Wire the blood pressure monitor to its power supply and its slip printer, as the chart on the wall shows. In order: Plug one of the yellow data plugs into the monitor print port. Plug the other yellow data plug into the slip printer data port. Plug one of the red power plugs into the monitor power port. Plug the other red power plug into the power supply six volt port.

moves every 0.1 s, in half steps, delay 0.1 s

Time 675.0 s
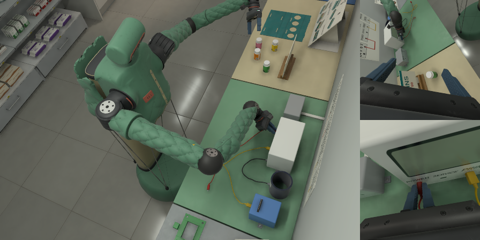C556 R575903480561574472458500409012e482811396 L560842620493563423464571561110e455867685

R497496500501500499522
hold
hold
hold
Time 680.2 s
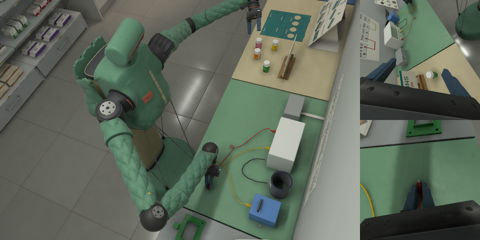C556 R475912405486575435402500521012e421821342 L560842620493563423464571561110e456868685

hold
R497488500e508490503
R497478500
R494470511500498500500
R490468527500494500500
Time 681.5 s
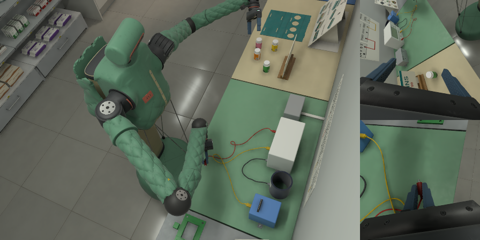C556 R474902439506574433400500492012e446821357 L560841620493563423464571561110e456867685

R556496599501474501500e594488587
R560494597503474500500e591470593
R563496592501474499500e590450597
R570494588501474499500e579456596
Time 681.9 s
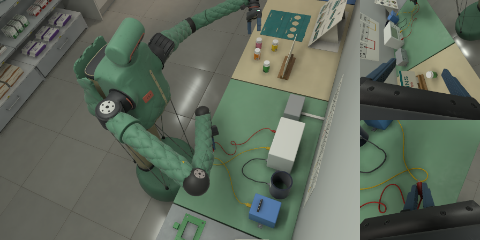C556 R486901459518575436404500473012e466815375 L560842620493563423464571561110e456867685

R576496579501474499500e559474582
R585496574501474499500
R593494566501474499500
R598498559500474500500
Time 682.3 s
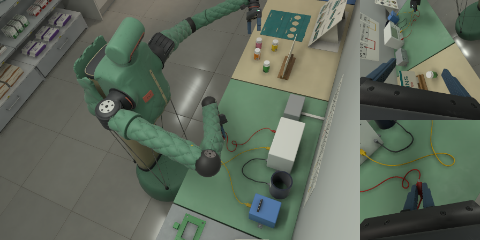C556 R503900476529575440410500457012e480808392 L560841620493563423464571561110e456867685

R601498553500472500500e531480556
R601496553501472499500e528480556
R602496555501474499500e527482554
R599496554501474499500
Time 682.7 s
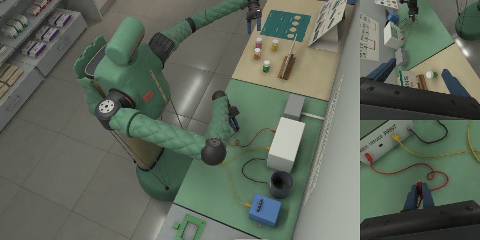C556 R524901488539575447420500440012e486804404 L560841620493563423464571561110e455867685

R601498553501474499500
R602496555501472499500
R601496553501474499500e516520543
R602496555501474499500
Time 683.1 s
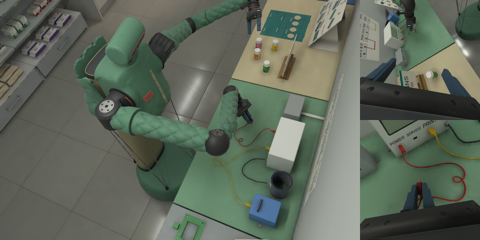C556 R548900501549575456433500425012e491803415 L560842620493563423464571561110e455867685

R602498555501472499500
R602498555501472499500
R596498552501474499500e517510556
R590498547501476499500e516510554
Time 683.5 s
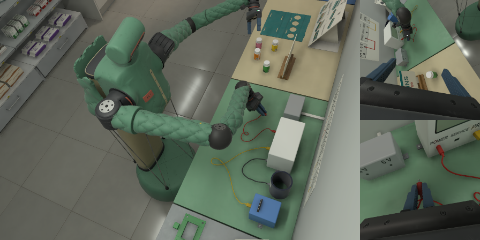C556 R567901511556575465446500416012e494805422 L560842620493563423464571561110e455867685

R580500537500480497500
R565504521500486500500
R545506504500492500500
R531508495
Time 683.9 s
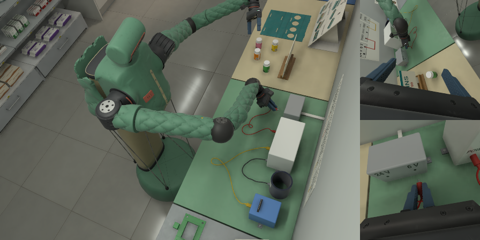C556 R583902518559575472457500410012e496806431 L560842620493563423464571561110e456868685

R517508492
R510504493
hold
hold
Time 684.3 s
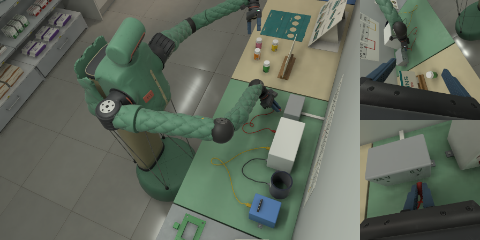C556 R586904517560575472458500409012e496808432 L560841620493563423464571561110e456868685

hold
R500496497
R504496493500500497500
R509496492
R510496493
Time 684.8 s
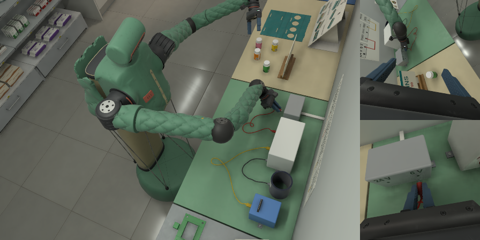C556 R587904516560575472458500409012e496808432 L560842620493563423464571561110e456868685

R511496495
R513496493
R513496490
R514496489
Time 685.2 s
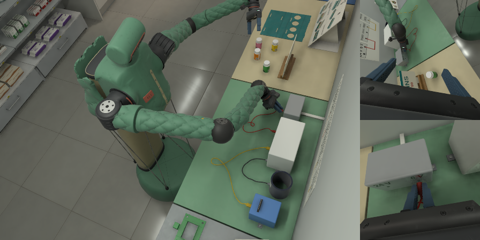C556 R590904515561575472458500409012e496808432 L560841620493563423464571561110e456868685

R516496490e505508520
R517496489
hold
hold
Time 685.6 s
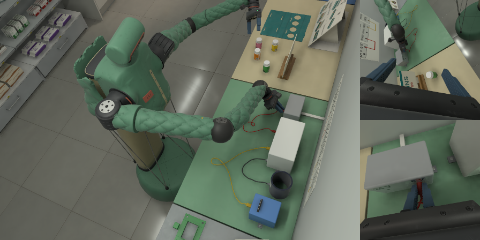C556 R591904515560575472458500409012e496808432 L560841620493563423464571561110e456867685

R507496493
R502496496
R499496499
R496496498
R494496500
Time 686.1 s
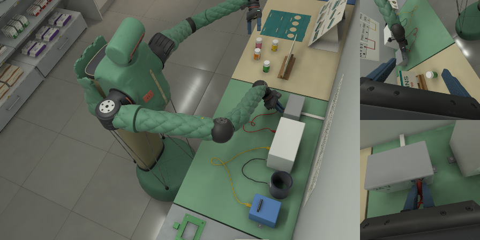C556 R591904515560575472458500409012e496808432 L561842620493563423464571561110e456867685

hold
hold
R496496498500500500522
hold
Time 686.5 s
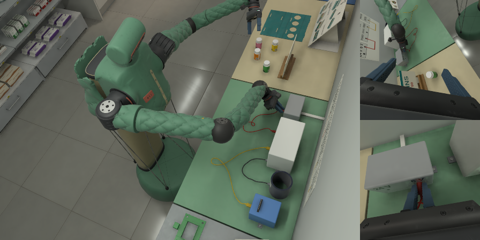C556 R591904515561574472458501409012e496808432 L560842620493563423464571561110e456868685

hold
hold
hold
hold
R493492501
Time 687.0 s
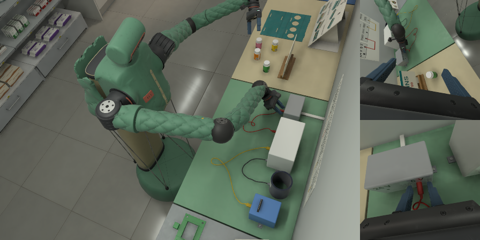C556 R591903514561575472458500409034e496808432 L560842620493563423464571561110e456868685

R487486504
R477472508
R466456513
R451442519501500501540
